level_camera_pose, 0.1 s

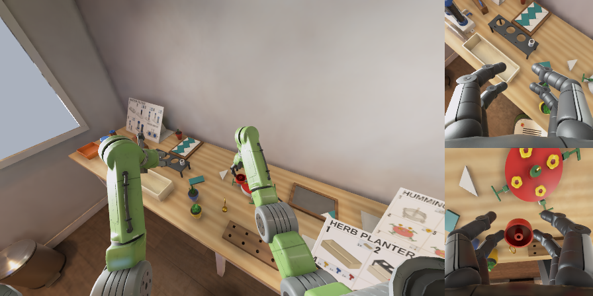R 104 595 488, 3 100 5, 83 0 -55, 69, tips 18 -43 147, 18 42 146, -18 30 148, -18 -31 148. L -284 447 437, -11 77 63, 98 0 18, 39, tips 18 27 147, 18 -28 147, -18 -28 147, -18 27 146. Base. Camera 775, 0 65 76, 100 0 0
R526649372503600505583500445069t500500500i500500500m500500500r500500500 L429612359489577563598500518039t500500500i500500500m500500500r500500500 B500500500

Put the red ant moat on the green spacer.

R538650376501600505595500470070m500488498r500511498 Li500499500m500499501r500501500
